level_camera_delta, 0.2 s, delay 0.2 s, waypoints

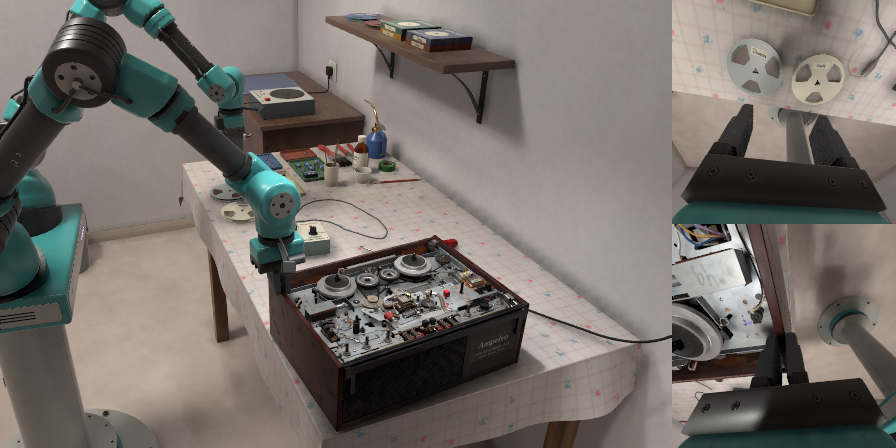R -97 665 1011, 4 100 -2, -89 3 -46, 9. L -294 637 1717, 0 100 0, 39 0 -92, 70. Camera 825, 1 46 89, 100 -2 0

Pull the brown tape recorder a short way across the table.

R501499499500500500507 L500500500
